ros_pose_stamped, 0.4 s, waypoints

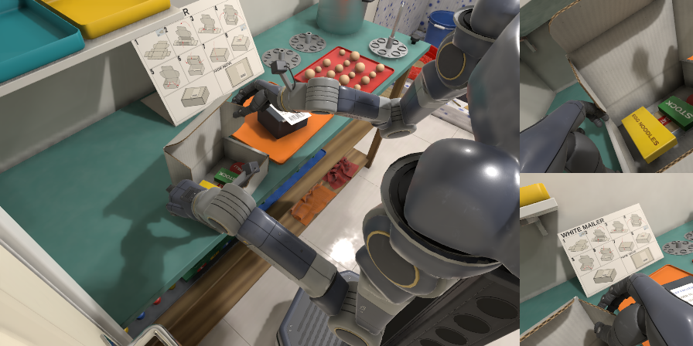R 523 -98 999, 64 47 -61, 60 -80 1, 14, tips 15 31 124, 24 60 126, 6 59 125, -10 42 57, -22 41 52. L 486 146 897, 17 -19 -97, -98 7 -18, 78, tips 15 -1 124, 24 -95 125, 6 -93 125, -10 -40 65, -21 -40 58. Base. Camera 149 462 1544, 31 -57 -76, -87 -50 2
right_pose: {position: {x: 0.5230, y: -0.0975, z: 0.9993}, orientation: {x: -0.850, y: -0.283, z: -0.422, w: 0.137}}
right_gripper: {position: 0.0138}
right_thumb: {thumb_x: 0.0153, thumb_y: 0.0307, thumb_z: 0.1241}
right_index: {index_x: 0.0239, index_y: 0.0600, index_z: 0.1259}
right_middle: {middle_x: 0.0062, middle_y: 0.0590, middle_z: 0.1246}
right_ring: {ring_x: -0.0100, ring_y: 0.0418, ring_z: 0.0570}
right_little: {little_x: -0.0221, little_y: 0.0407, little_z: 0.0520}
left_pose: {position: {x: 0.4857, y: 0.1455, z: 0.8974}, orientation: {x: 0.670, y: -0.732, z: 0.126, w: 0.001}}
left_gripper: {position: 0.0779}
left_thumb: {thumb_x: 0.0148, thumb_y: -0.0011, thumb_z: 0.1244}
left_index: {index_x: 0.0241, index_y: -0.0953, index_z: 0.1249}
left_middle: {middle_x: 0.0061, middle_y: -0.0928, middle_z: 0.1250}
left_ring: {ring_x: -0.0100, ring_y: -0.0399, ring_z: 0.0653}
left_little: {little_x: -0.0214, little_y: -0.0396, little_z: 0.0583}
base: {forward: 0.0000, left: 0.0000, turn_left: 0.000}

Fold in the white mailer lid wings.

right_pose: {position: {x: 0.5299, y: -0.1103, z: 1.0002}, orientation: {x: -0.826, y: -0.381, z: -0.377, w: 0.173}}
right_gripper: {position: 0.0365}
right_thumb: {thumb_x: 0.0153, thumb_y: 0.0217, thumb_z: 0.1242}
right_index: {index_x: 0.0241, index_y: 0.0732, index_z: 0.1246}
right_middle: {middle_x: 0.0061, middle_y: 0.0732, middle_z: 0.1245}
right_ring: {ring_x: -0.0099, ring_y: 0.0399, ring_z: 0.0660}
right_little: {little_x: -0.0216, little_y: 0.0397, little_z: 0.0582}
left_pose: {position: {x: 0.4854, y: 0.1461, z: 0.8910}, orientation: {x: 0.671, y: -0.732, z: 0.114, w: 0.008}}
left_gripper: {position: 0.0768}
left_thumb: {thumb_x: 0.0150, thumb_y: -0.0020, thumb_z: 0.1245}
left_index: {index_x: 0.0238, index_y: -0.0933, index_z: 0.1253}
left_middle: {middle_x: 0.0061, middle_y: -0.0930, middle_z: 0.1250}
left_ring: {ring_x: -0.0101, ring_y: -0.0399, ring_z: 0.0654}
left_little: {little_x: -0.0209, little_y: -0.0397, little_z: 0.0580}
base: {forward: -0.0001, left: 0.0001, turn_left: 0.000}
